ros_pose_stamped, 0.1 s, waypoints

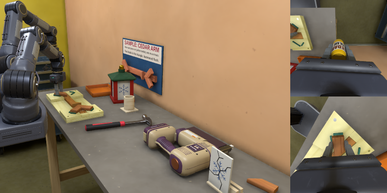R 334 305 911, 0 0 -100, 71 70 0, 37. L 368 557 1041, 0 0 -100, 10 100 0, 40. Base. Camera -57 -1346 1411, 50 81 -31, 85 -52 1
right_pose: {position: {x: 0.3336, y: 0.3048, z: 0.9110}, orientation: {x: 0.384, y: 0.923, z: 0.000, w: 0.002}}
right_gripper: {position: 0.0371}
left_pose: {position: {x: 0.3684, y: 0.5572, z: 1.0411}, orientation: {x: -0.049, y: -0.999, z: 0.000, w: 0.002}}
left_gripper: {position: 0.0402}
base: {forward: 0.0000, left: 0.0000, turn_left: 0.000}

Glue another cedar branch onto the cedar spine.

right_pose: {position: {x: 0.3321, y: 0.3048, z: 0.9077}, orientation: {x: 0.380, y: 0.925, z: -0.002, w: 0.000}}
right_gripper: {position: 0.0501}
left_pose: {position: {x: 0.3686, y: 0.5566, z: 1.0421}, orientation: {x: -0.042, y: -0.999, z: 0.002, w: 0.000}}
left_gripper: {position: 0.0364}
base: {forward: 0.0000, left: 0.0004, turn_left: 0.000}
